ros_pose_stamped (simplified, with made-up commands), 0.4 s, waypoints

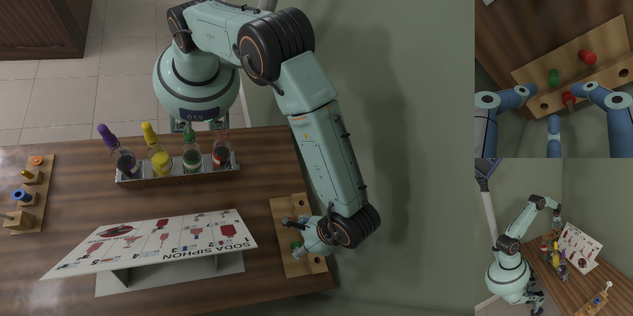R 549 268 113, 0 0 -100, -57 82 0, 50, tips 0 -33 147, 28 17 147, -29 17 147. Base. Camera 613 -6 811, -43 15 -89, 12 99 10
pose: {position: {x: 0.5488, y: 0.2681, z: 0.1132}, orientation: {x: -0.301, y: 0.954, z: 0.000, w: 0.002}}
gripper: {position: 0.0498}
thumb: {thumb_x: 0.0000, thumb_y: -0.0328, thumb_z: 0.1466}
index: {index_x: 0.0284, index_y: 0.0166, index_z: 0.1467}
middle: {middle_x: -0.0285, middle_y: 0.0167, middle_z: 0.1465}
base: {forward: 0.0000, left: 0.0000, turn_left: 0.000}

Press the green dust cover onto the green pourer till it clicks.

pose: {position: {x: 0.5493, y: 0.2679, z: 0.0675}, orientation: {x: -0.301, y: 0.954, z: 0.000, w: 0.002}}
gripper: {position: 0.0332}
thumb: {thumb_x: 0.0000, thumb_y: -0.0240, thumb_z: 0.1466}
index: {index_x: 0.0204, index_y: 0.0115, index_z: 0.1467}
middle: {middle_x: -0.0216, middle_y: 0.0126, middle_z: 0.1465}
base: {forward: -0.0001, left: 0.0000, turn_left: 0.000}
